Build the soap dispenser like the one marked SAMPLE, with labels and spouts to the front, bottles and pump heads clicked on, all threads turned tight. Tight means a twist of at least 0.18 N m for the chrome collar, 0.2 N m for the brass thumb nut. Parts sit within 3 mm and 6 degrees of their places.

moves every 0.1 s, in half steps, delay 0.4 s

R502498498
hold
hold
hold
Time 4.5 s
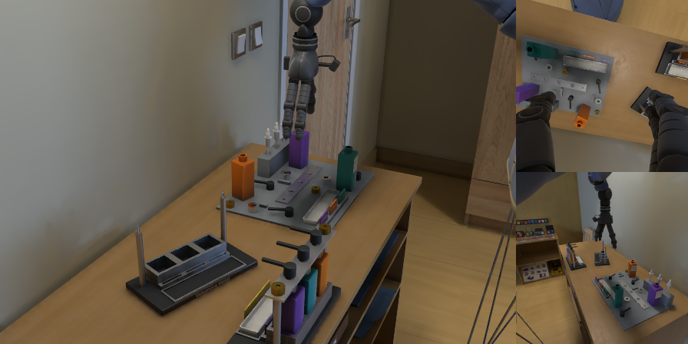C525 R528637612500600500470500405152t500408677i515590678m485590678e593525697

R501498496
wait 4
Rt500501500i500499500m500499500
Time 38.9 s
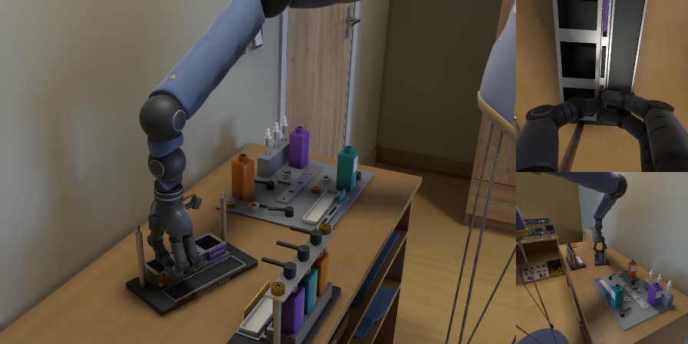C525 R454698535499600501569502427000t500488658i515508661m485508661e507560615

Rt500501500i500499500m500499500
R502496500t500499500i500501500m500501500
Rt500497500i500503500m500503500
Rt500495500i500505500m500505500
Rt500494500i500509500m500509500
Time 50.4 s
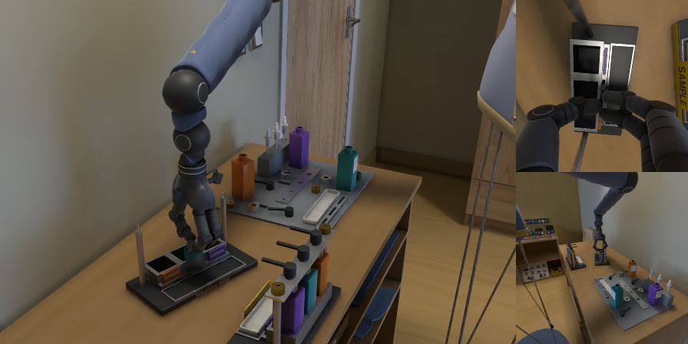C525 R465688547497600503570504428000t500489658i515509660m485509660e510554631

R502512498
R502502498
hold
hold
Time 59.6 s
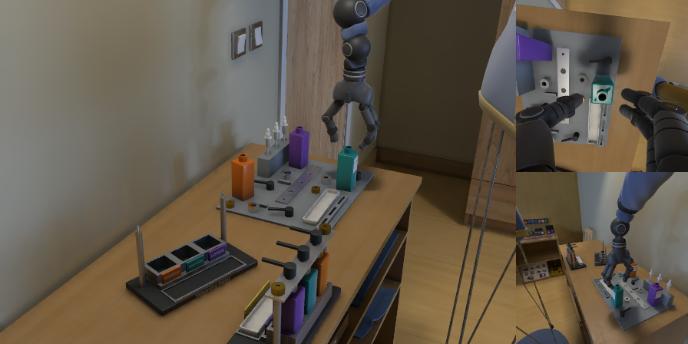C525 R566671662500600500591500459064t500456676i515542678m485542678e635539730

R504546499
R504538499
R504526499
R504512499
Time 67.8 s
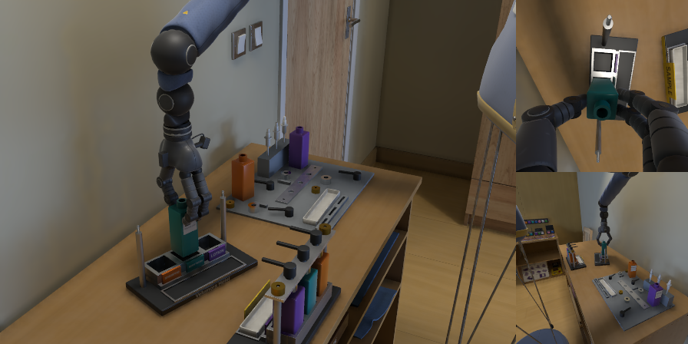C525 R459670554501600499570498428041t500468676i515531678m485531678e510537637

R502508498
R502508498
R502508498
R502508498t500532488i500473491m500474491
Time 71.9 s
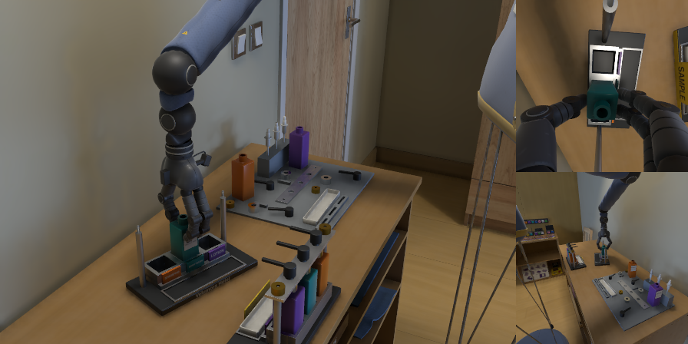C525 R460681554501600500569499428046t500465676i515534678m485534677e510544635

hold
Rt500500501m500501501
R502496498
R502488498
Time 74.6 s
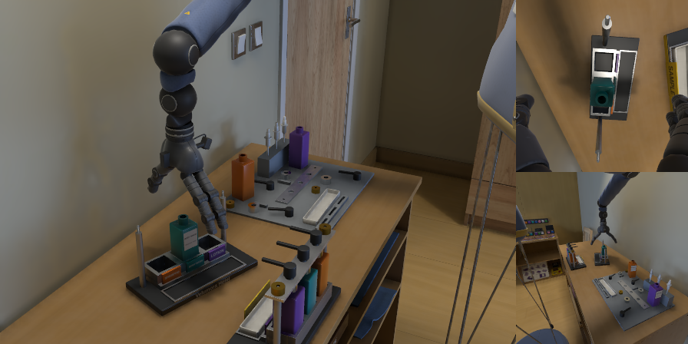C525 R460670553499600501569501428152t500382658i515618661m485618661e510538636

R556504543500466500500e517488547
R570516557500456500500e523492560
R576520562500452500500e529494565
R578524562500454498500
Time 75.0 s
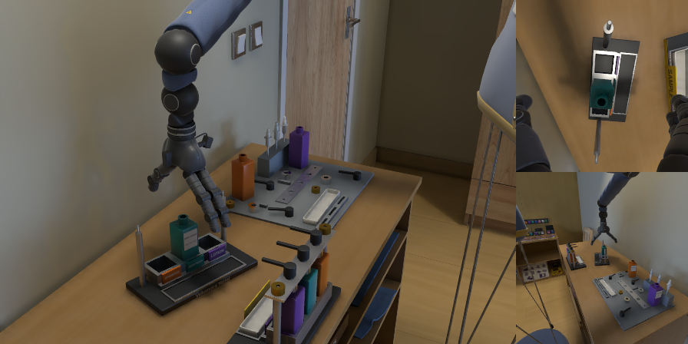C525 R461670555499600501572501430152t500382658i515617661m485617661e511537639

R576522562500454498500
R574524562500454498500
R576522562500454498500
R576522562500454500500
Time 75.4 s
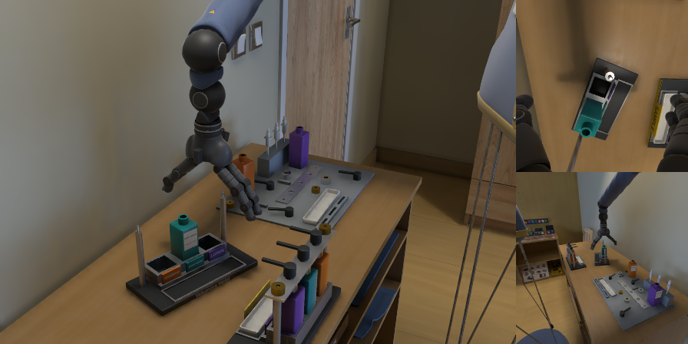C525 R475673567498600501590502456152t500383658i515616662m485616661e517534651

R576522562500454500500e552524574
R576522560500454498500e555530577
R576524562500454498500
R574524562500454498500e566536575
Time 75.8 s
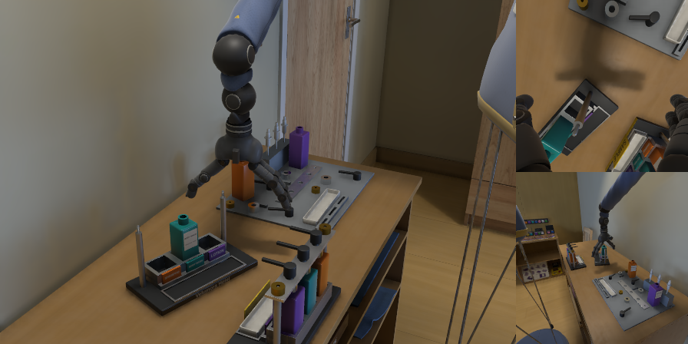C525 R492679581499600501600501491152t500383658i515616662m485616661e525535666

R574522562500452500500e573534578
R578524562500452500500
R576522560500454500500e573520566
R574522560500454500500e585530569
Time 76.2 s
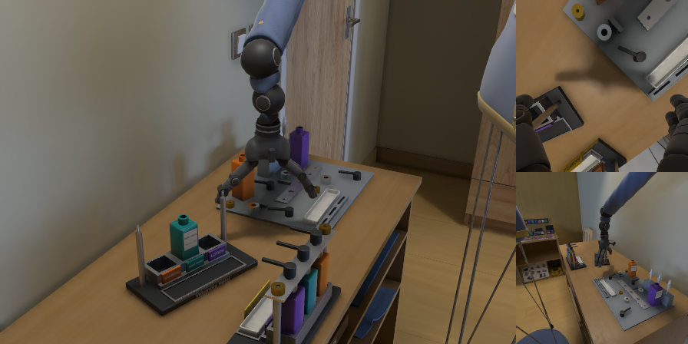C525 R508685595499600500596501527152t500383658i515616662m485616661e536539681

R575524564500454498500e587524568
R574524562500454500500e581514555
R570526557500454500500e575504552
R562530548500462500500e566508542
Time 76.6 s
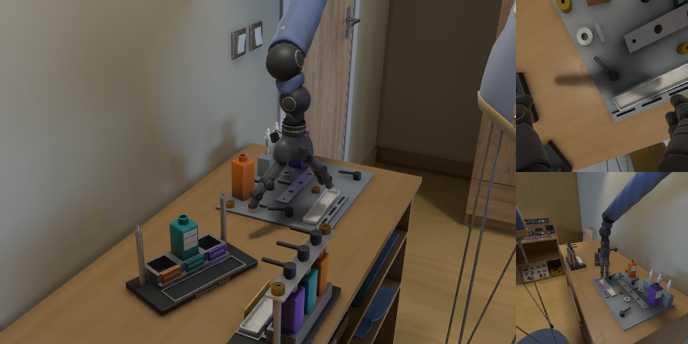C525 R524690609499600500580501560152t500383658i515616662m485616661e552545696

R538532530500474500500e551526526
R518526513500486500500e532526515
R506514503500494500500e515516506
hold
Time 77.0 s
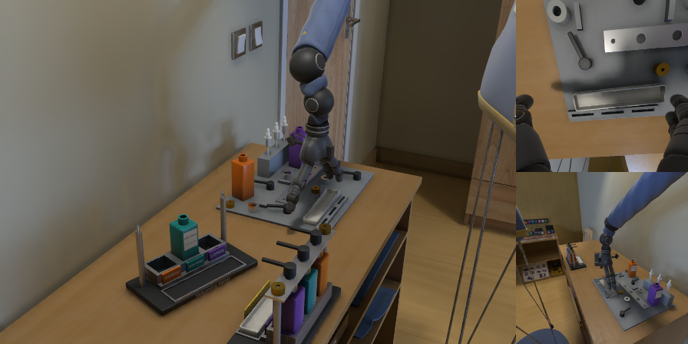C525 R540697623499600499553501584152t500383658i515616662m485616661e569549708

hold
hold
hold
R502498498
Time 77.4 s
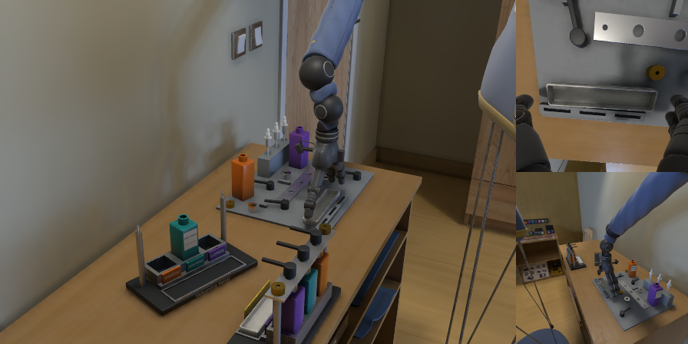C525 R546703628500600499541501591152t500383658i515616662m485616661e576553712

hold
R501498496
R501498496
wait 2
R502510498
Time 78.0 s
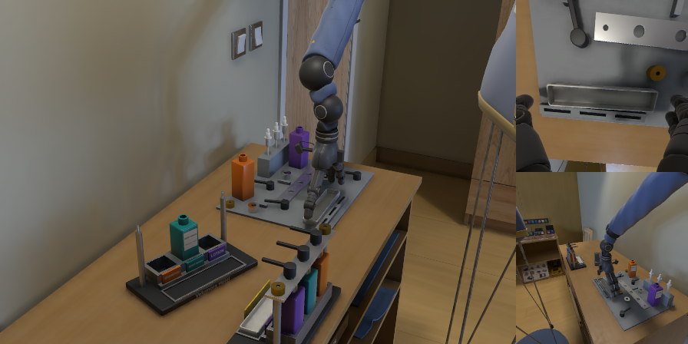C525 R546703628500600499542501591152t500383658i515616662m485616661e576553712

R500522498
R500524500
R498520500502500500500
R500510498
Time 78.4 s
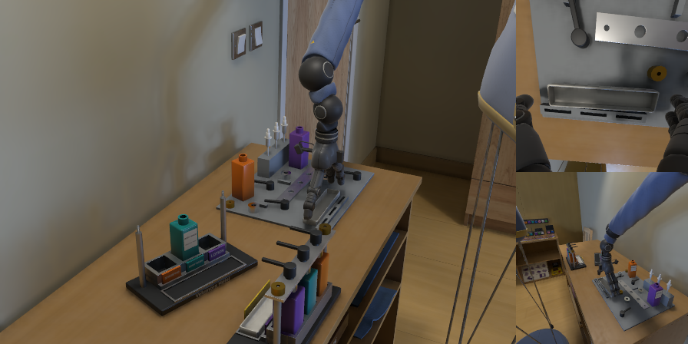C525 R545703628500600499542501591152t500383658i515616662m485616661e575553712

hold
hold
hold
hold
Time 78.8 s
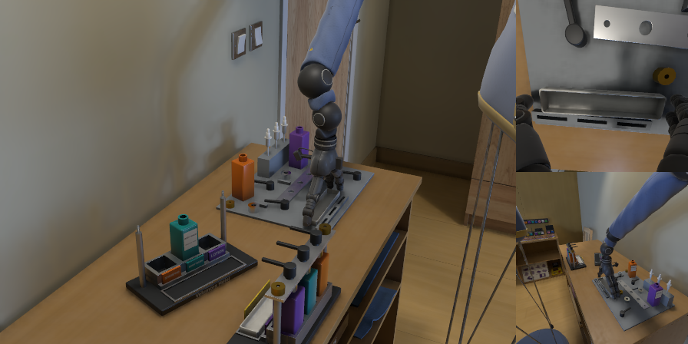C525 R545708628500600500541500591152t500383658i515616662m485616661e573556710

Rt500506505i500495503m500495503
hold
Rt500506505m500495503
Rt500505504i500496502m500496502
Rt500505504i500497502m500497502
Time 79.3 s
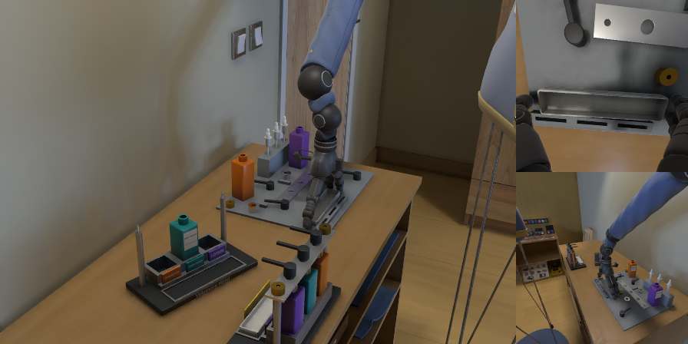C525 R545709628500600500541500591152t500383658i515616662m485616661e573556710

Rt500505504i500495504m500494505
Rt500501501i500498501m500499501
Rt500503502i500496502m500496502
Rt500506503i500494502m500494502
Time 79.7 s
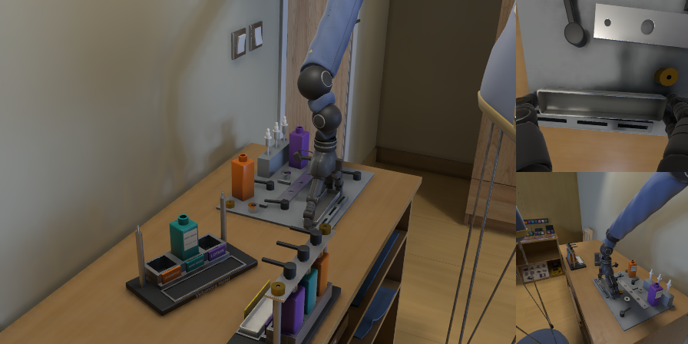C525 R545709628500600500541500591152t500390664i515611665m485611665e573556710

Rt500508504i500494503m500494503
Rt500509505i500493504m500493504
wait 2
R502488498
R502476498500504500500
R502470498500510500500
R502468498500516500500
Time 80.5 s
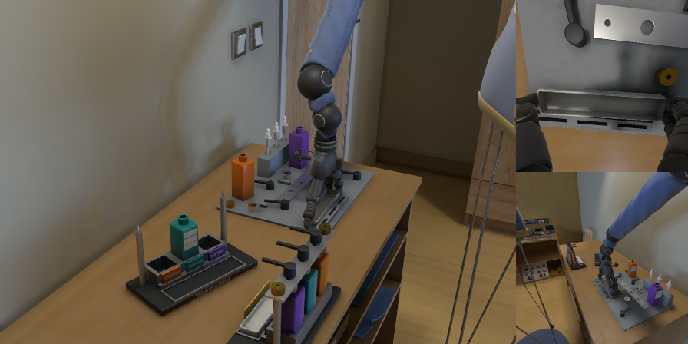C525 R545708628500600500541500591152t500391665i515609666m485609666e573556710

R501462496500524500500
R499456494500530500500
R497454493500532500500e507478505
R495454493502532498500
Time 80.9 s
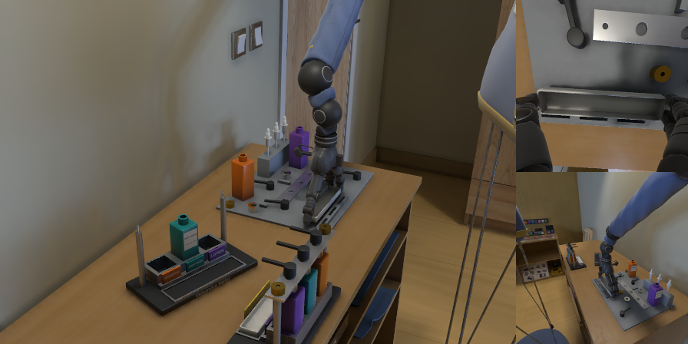C525 R545705628500600500545500589152t500391665i515609666m485609666e575555711

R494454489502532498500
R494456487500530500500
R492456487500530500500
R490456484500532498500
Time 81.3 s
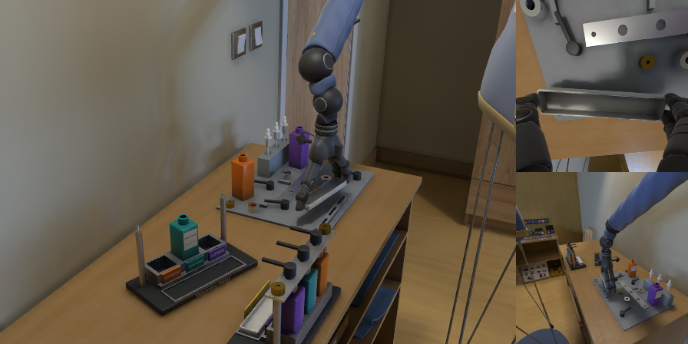C525 R545696627499600499563501578152t500391665i515609666m485608666e577551713

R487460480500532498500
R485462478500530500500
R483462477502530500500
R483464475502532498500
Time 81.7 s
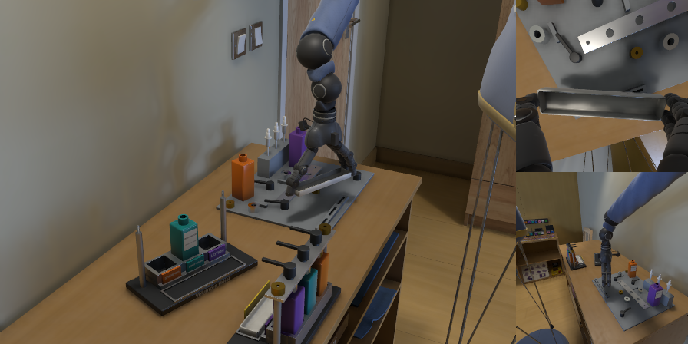C525 R543686625499600500580501560152t500391665i515609666m485608666e577547713

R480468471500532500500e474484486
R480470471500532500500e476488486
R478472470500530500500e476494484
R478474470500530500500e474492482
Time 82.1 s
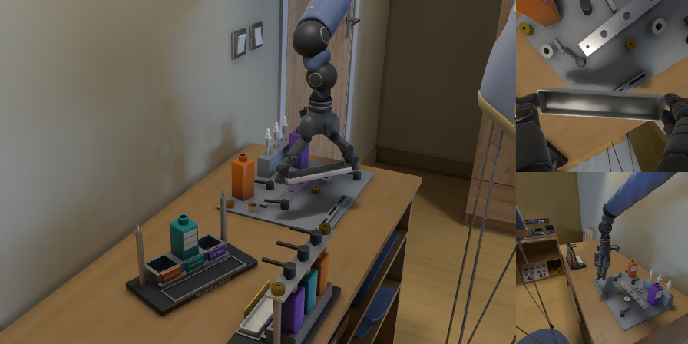C525 R539678621500600500592500539152t500391665i515609666m485608666e573545711

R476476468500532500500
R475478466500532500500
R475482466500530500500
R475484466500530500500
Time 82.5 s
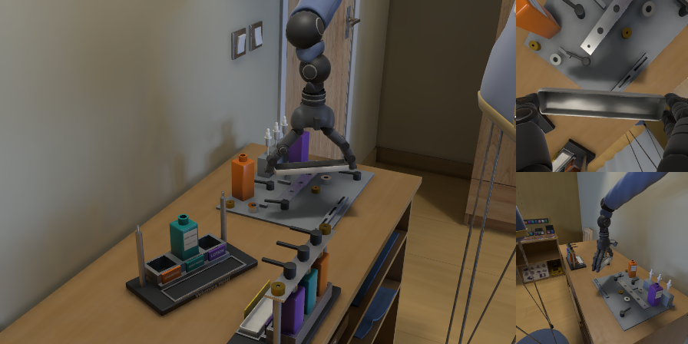C525 R534672615500600500599500515152t500391665i515609666m485608666e566543707

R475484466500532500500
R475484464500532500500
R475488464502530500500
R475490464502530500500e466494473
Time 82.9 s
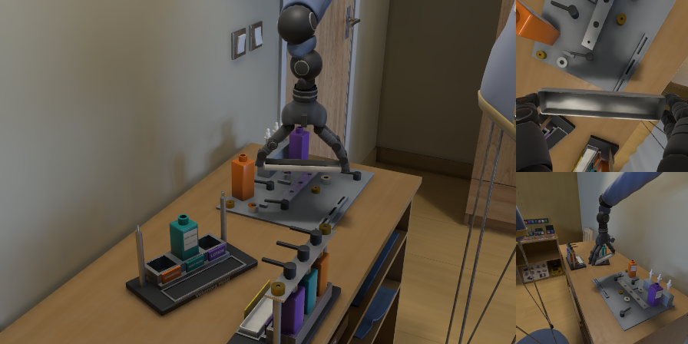C525 R528668608500600500599500490152t500391665i515609666m485608666e559541702

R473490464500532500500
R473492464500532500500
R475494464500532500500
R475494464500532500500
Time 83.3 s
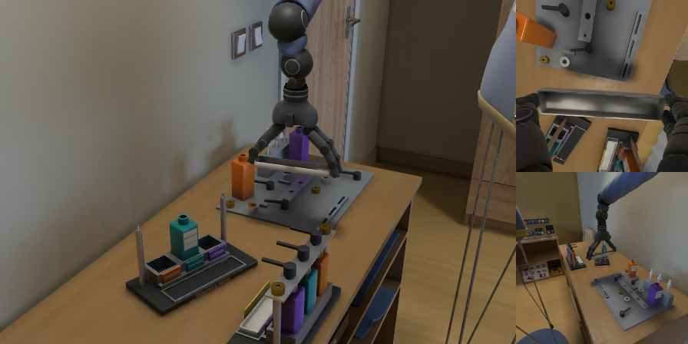C525 R522665601500600500594500466152t500391665i515609666m485608666e551541696

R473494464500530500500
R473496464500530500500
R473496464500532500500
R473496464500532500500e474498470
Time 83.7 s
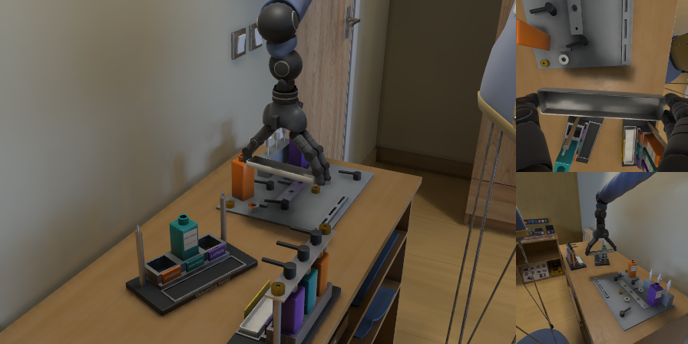C525 R516664593500600500582500443152t500391665i515609666m485608666e543541689

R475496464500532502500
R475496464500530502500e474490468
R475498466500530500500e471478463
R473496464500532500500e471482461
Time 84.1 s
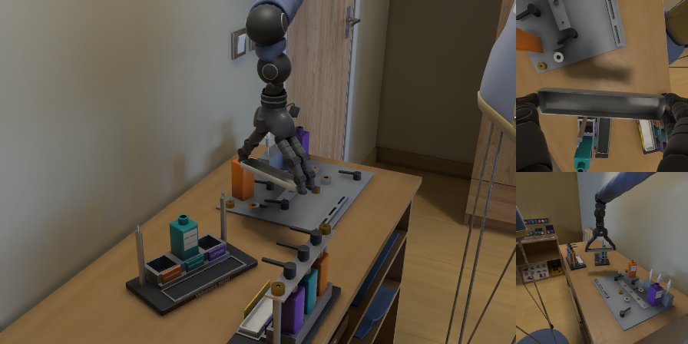C525 R509663585501600500566499425152t500391665i515609666m485608666e537542682

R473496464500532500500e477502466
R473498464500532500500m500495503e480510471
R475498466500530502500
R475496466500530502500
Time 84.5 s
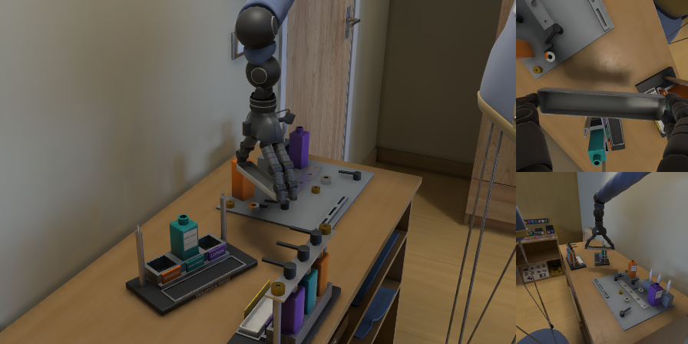C525 R503663577500600500546499411152t500391665i515609666m485608666e530539673

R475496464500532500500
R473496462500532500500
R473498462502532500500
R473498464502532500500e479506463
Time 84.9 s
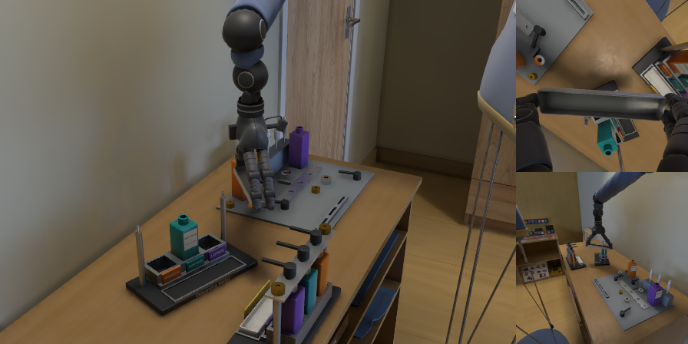C525 R496663570500600500523499403152t500391666i515609666m485609666e525539666

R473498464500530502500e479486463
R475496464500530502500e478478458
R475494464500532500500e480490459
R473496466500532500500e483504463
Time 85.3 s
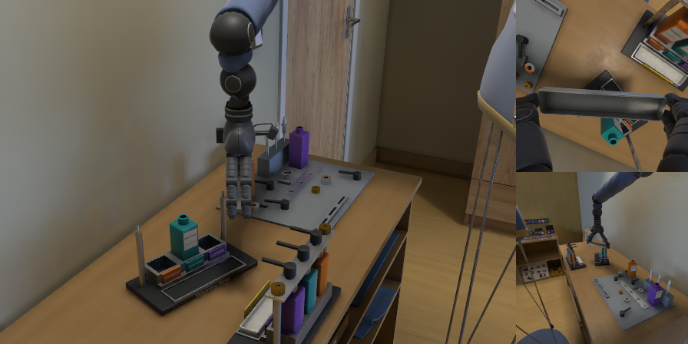C525 R490663562501600500498500400152t500391666i515609666m485609666e520541658

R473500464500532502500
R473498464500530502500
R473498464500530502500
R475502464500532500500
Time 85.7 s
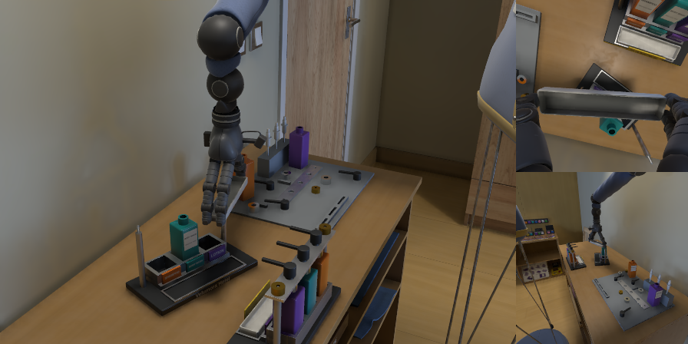C525 R484663554501600500473500404152t500391666i515609666m485609666e515538649

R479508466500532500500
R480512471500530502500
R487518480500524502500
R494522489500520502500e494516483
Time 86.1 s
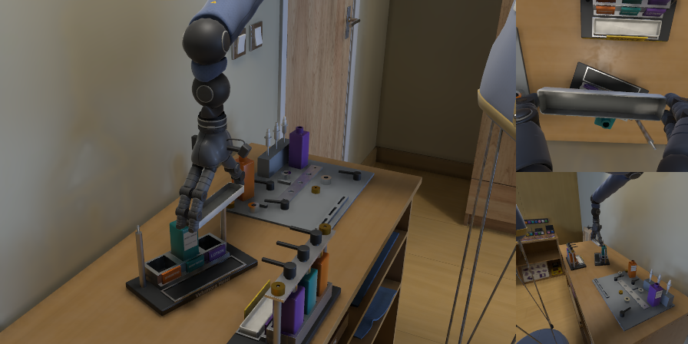C525 R477664547500600500451500413152t500391666i515609666m485609666e512540641

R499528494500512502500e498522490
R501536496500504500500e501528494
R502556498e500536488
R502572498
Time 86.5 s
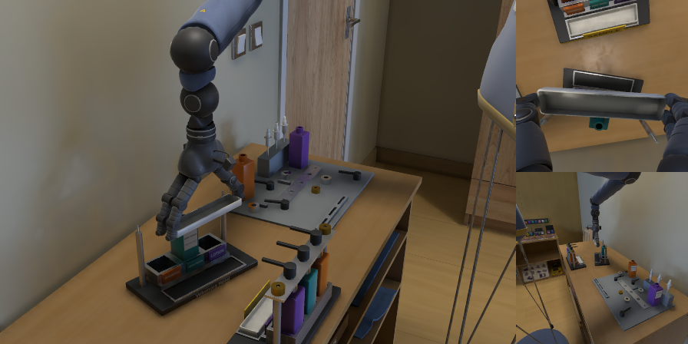C525 R473667541501600500432500426152t500391666i515609666m485609666e510545635

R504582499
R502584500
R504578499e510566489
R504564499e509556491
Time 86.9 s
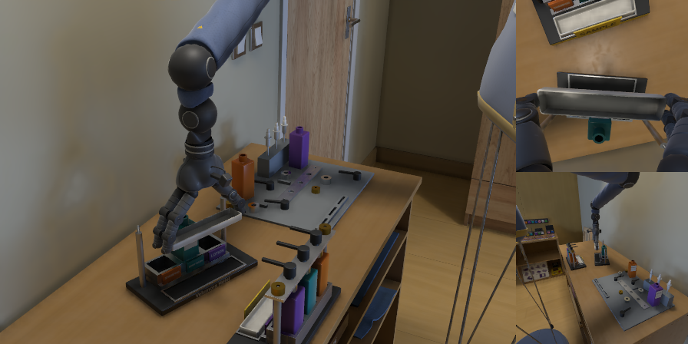C525 R472676540501600500428501430152t500391666i515609666m485609666e510550632

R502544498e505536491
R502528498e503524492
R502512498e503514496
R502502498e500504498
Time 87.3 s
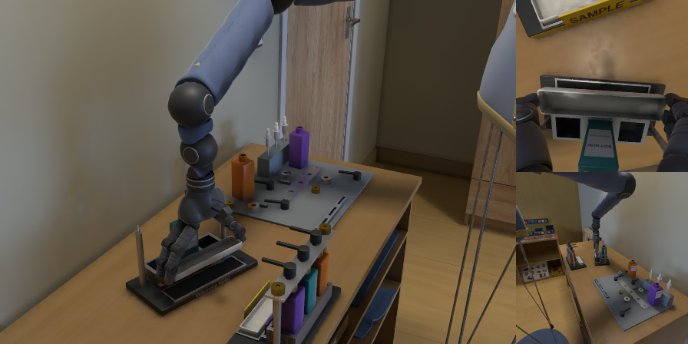C525 R472695540501600500428501430152t500391666i515609666m485609666e511563629

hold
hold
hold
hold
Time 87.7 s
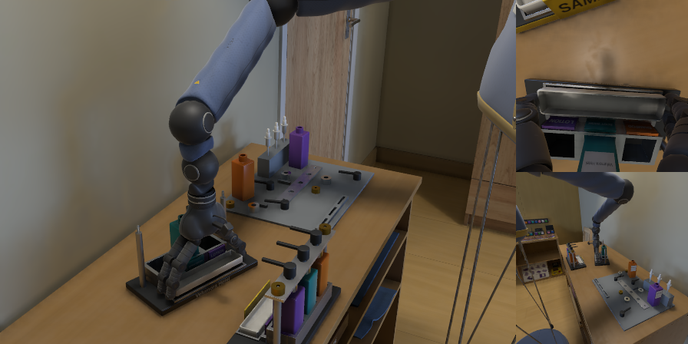C525 R472703540501600500428501430152t500391666i515609666m485609666e512568628

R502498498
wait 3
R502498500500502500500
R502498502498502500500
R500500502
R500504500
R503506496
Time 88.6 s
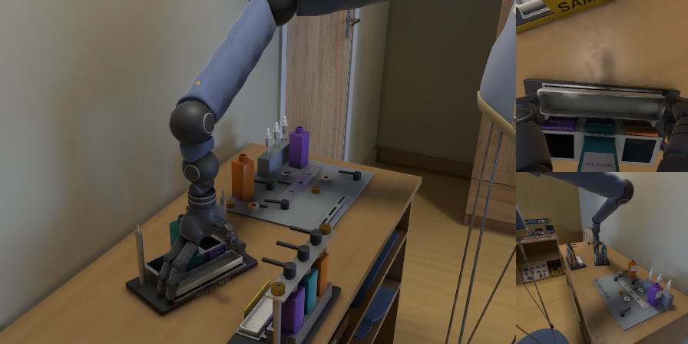C525 R472703540501600500428500430152t500391666i515609666m485609666e512568628

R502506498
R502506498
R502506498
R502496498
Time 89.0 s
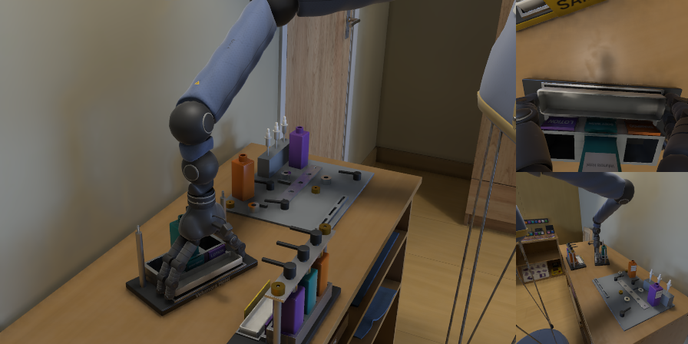C525 R472704541501600499428500431152t500391666i515609666m485609666e512569629

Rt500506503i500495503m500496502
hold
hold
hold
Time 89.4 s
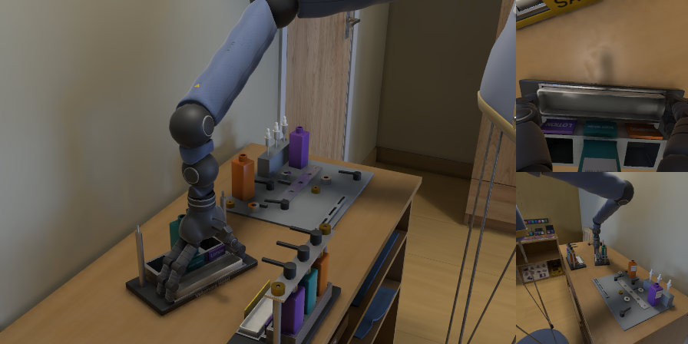C525 R472705541501600499428500431152t500391665i515609666m485609666e512570628

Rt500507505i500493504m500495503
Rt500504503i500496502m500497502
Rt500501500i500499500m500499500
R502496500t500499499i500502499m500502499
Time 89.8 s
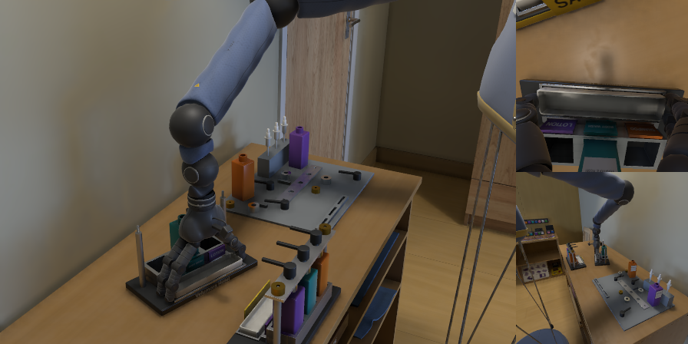C525 R472705541501600499428500431152t500391665i515609666m485609666e512570628

Rt500497497i500503498m500503498
R502496498i500504498m500504498
hold
Rt500498498
Rt500498498m500501499
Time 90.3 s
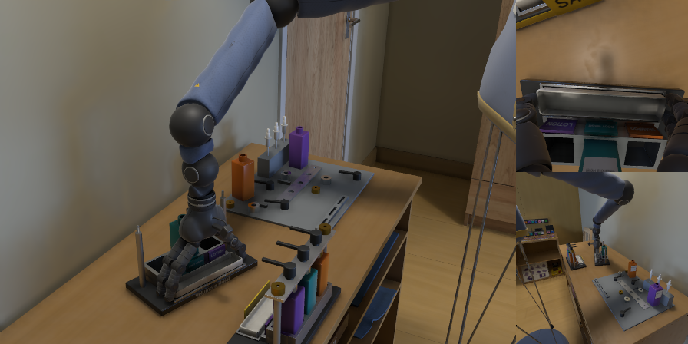C525 R472705541501600499428500431152t500390664i515610665m485610665e512569629

hold
Rt500498499
R502490498
R502478498
R502466498
R502452498
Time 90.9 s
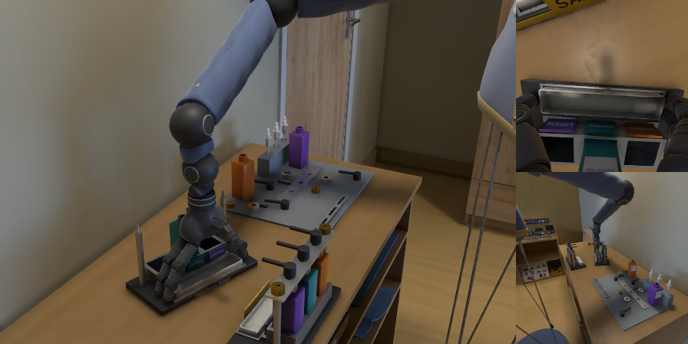C525 R472705541501600499428500431152t500386661i515613663m485614663e512569629

R500452498502500500500
R500462498
R502478498502500498500
R502490498
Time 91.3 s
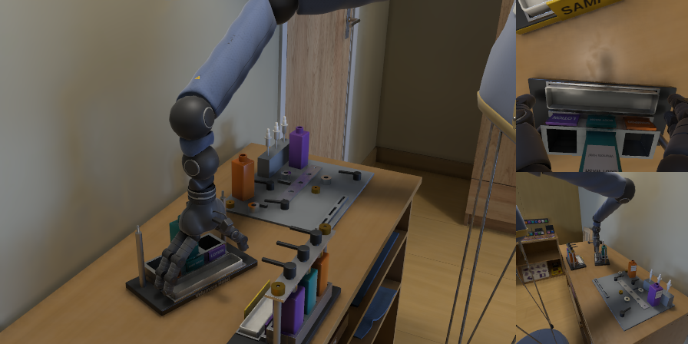C525 R472700541501600499428500431152t500385660i515613663m485614663e512567630

hold
R502498498
hold
Rt500501501m500499501
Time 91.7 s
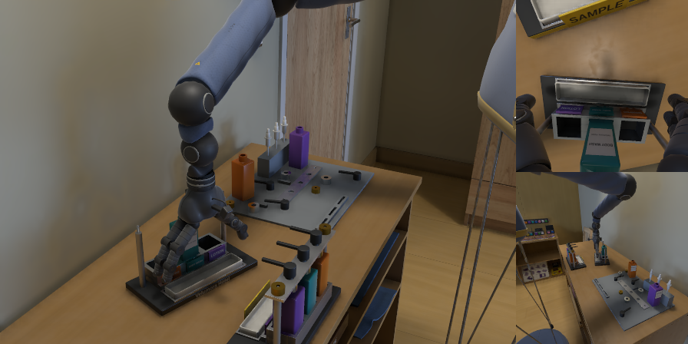C525 R472693541501600500428501431152t500385660i515613663m485614662e512563631

Rt500506505i500495504m500494505
Rt500514511i500486510m500486510
Rt500520514i500480513m500480513
Rt500518511i500482511m500482511
hold
Rt500505503
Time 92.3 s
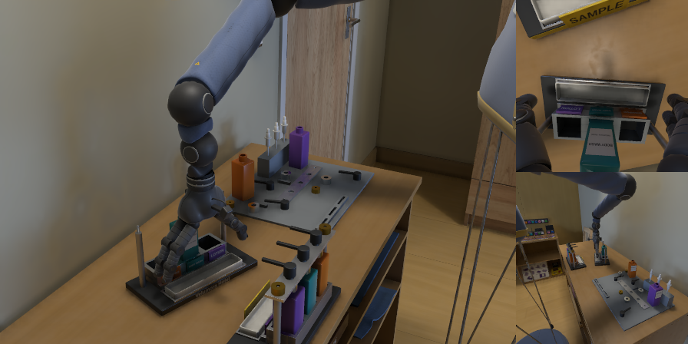C525 R472693541501600500428501431152t500388663i515611665m485611665e512563630

hold
hold
R502478498t500508500i500491500m500492500e498486502
R502456500t500512500i500487501m500487501e497472508
